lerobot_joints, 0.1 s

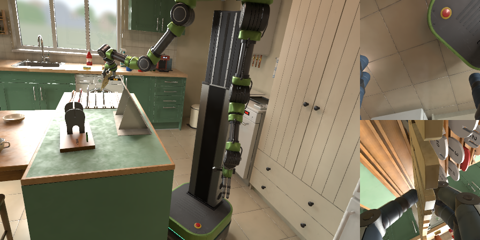R joints 70 30 73 -33 -110 -26, 201 -831 1073, -9 -55 -83, 73 -61 32, 0, tips 0 -9 144, 12 8 146, -12 8 147. L joints 35 -9 40 0 -66 0, 145 266 629, 8 6 -100, -82 -56 -10, 126, tips 0 75 145, 12 -74 147, -12 -74 147. Torso joints 803. Base. Camera 1197 732 1427, -73 -59 -34, -65 75 9
{"right_j1.pos": 70.1, "right_j2.pos": 30.1, "right_j3.pos": 73.4, "right_j4.pos": -33.5, "right_j5.pos": -110.2, "right_j6.pos": -25.7, "right_grip.pos": 0, "right_thumb_x.pos": 0.0, "right_thumb_y.pos": -9.1, "right_thumb_z.pos": 144.2, "right_index_x.pos": 11.5, "right_index_y.pos": 7.8, "right_index_z.pos": 146.1, "right_middle_x.pos": -11.5, "right_middle_y.pos": 7.6, "right_middle_z.pos": 146.6, "left_j1.pos": 35.2, "left_j2.pos": -8.5, "left_j3.pos": 40.0, "left_j4.pos": -0.4, "left_j5.pos": -66.0, "left_j6.pos": -0.5, "left_grip.pos": 100, "left_thumb_x.pos": 0.0, "left_thumb_y.pos": 75.2, "left_thumb_z.pos": 145.4, "left_index_x.pos": 11.5, "left_index_y.pos": -74.1, "left_index_z.pos": 146.5, "left_middle_x.pos": -11.5, "left_middle_y.pos": -74.1, "left_middle_z.pos": 146.5, "t1.pos": 803.0, "forward.pos": 0.0, "left.pos": 0.0, "turn_left.pos": 0.0}

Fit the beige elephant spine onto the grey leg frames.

{"right_j1.pos": 68.4, "right_j2.pos": 29.7, "right_j3.pos": 74.3, "right_j4.pos": -29.2, "right_j5.pos": -110.3, "right_j6.pos": -11.8, "right_grip.pos": 0, "right_thumb_x.pos": 0.0, "right_thumb_y.pos": 12.9, "right_thumb_z.pos": 132.2, "right_index_x.pos": 11.5, "right_index_y.pos": -11.0, "right_index_z.pos": 136.4, "right_middle_x.pos": -11.5, "right_middle_y.pos": -12.3, "right_middle_z.pos": 136.6, "left_j1.pos": 35.2, "left_j2.pos": -8.5, "left_j3.pos": 40.0, "left_j4.pos": -0.4, "left_j5.pos": -65.9, "left_j6.pos": -0.5, "left_grip.pos": 100, "left_thumb_x.pos": 0.0, "left_thumb_y.pos": 75.2, "left_thumb_z.pos": 145.4, "left_index_x.pos": 11.5, "left_index_y.pos": -74.1, "left_index_z.pos": 146.5, "left_middle_x.pos": -11.5, "left_middle_y.pos": -74.1, "left_middle_z.pos": 146.5, "t1.pos": 803.0, "forward.pos": 0.1, "left.pos": 0.1, "turn_left.pos": 0.0}
